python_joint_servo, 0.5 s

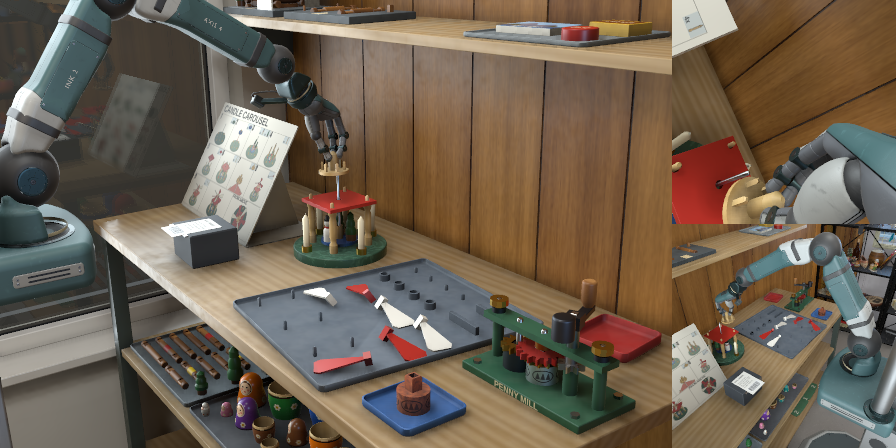R joints -4 26 96 17 -21, 687 44 236, 12 -21 -97, 94 35 4, 10, tips 15 34 124, 24 59 126, 6 59 125. Torso joints 637. Base. Camera -173 -1428 637, 48 82 -31, 86 -51 -3
arm.servo_j([-0.066, 0.445, 1.677, 0.294, -0.363])
arm.gripper.move(0.010)
arm.move_thumb(0.015, 0.034, 0.124)
arm.move_index(0.024, 0.059, 0.126)
arm.move_middle(0.006, 0.059, 0.125)
torso.move(0.637)
base.move(0.000, 0.000, 0.000)

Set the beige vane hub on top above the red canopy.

arm.servo_j([-0.107, 0.533, 1.546, 0.331, -0.354])
arm.gripper.move(0.000)
arm.move_thumb(0.016, 0.044, 0.121)
arm.move_index(0.022, 0.052, 0.124)
arm.move_middle(0.006, 0.056, 0.124)
